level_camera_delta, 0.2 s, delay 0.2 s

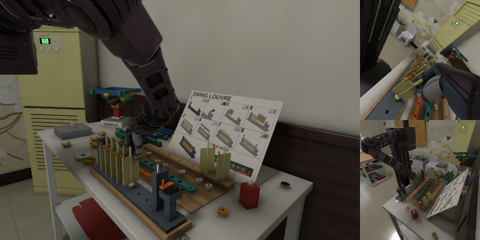R -123 240 570, -7 100 6, -68 -9 73, 0, tips 12 32 104, 20 44 105, 5 44 105, -8 35 47, -18 35 43. Base. Camera 1143, 1 23 97, 100 -2 0

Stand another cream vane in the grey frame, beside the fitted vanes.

R501510500500500500501t502513495i498493497m500493497r500500500l501499501 B500500500
